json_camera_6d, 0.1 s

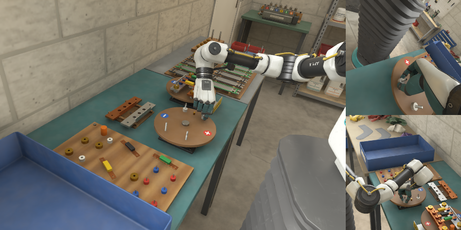R 120 1 977, -12 82 56, 8 57 -82, 5, tips 16 33 125, 16 60 125, 7 45 63, -10 43 56, -22 42 51. Base. Camera 598, 12 -82 -56
{"arm": {"position": [0.120, 0.001, 0.977], "rotation": [0.990, 0.055, 0.129, 0.075, 0.568, -0.819], "gripper": 0.005, "thumb": [0.016, 0.033, 0.125], "index": [0.016, 0.060, 0.125], "middle": [0.007, 0.045, 0.063], "ring": [-0.010, 0.043, 0.056], "little": [-0.022, 0.042, 0.051]}, "base": [0.000, 0.000, 0.000]}

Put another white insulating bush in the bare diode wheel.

{"arm": {"position": [0.120, 0.000, 0.977], "rotation": [0.990, 0.055, 0.129, 0.075, 0.568, -0.819], "gripper": 0.000, "thumb": [0.016, 0.039, 0.123], "index": [0.016, 0.054, 0.124], "middle": [0.007, 0.045, 0.063], "ring": [-0.011, 0.043, 0.056], "little": [-0.022, 0.041, 0.051]}, "base": [0.000, 0.000, 0.000]}
